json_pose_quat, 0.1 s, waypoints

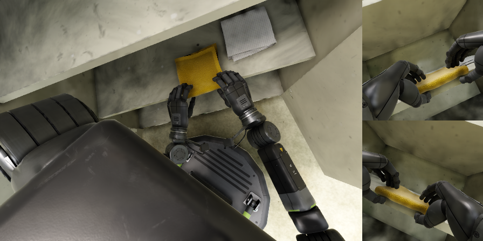R 404 172 429, 24 78 -58, 41 45 79, 37, tips 15 21 124, 21 73 125, 4 73 125, -13 73 122, -28 76 109. L 332 243 430, 78 25 -57, -45 -41 -79, 37, tips 15 -21 124, 21 -73 125, 4 -74 125, -12 -73 122, -28 -77 110. Camera 267 41 1001, -6 30 -95, 53 -80 -29
{"right": {"position": [0.404, 0.172, 0.429], "rotation": [0.008, 0.247, 0.852, 0.461], "gripper": 0.037, "thumb": [0.015, 0.021, 0.124], "index": [0.021, 0.073, 0.125], "middle": [0.004, 0.073, 0.125], "ring": [-0.013, 0.073, 0.122], "little": [-0.028, 0.076, 0.109]}, "left": {"position": [0.332, 0.243, 0.430], "rotation": [0.334, -0.778, 0.426, -0.319], "gripper": 0.037, "thumb": [0.015, -0.021, 0.124], "index": [0.021, -0.073, 0.125], "middle": [0.004, -0.074, 0.125], "ring": [-0.012, -0.073, 0.122], "little": [-0.028, -0.077, 0.110]}}

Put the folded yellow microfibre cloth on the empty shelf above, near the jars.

{"right": {"position": [0.404, 0.172, 0.430], "rotation": [0.009, 0.248, 0.855, 0.456], "gripper": 0.029, "thumb": [0.015, 0.025, 0.124], "index": [0.021, 0.069, 0.125], "middle": [0.004, 0.068, 0.125], "ring": [-0.013, 0.066, 0.121], "little": [-0.028, 0.070, 0.109]}, "left": {"position": [0.332, 0.242, 0.430], "gripper": 0.028, "thumb": [0.015, -0.025, 0.124], "index": [0.021, -0.066, 0.125], "middle": [0.004, -0.069, 0.125], "ring": [-0.012, -0.066, 0.122], "little": [-0.028, -0.072, 0.110]}}
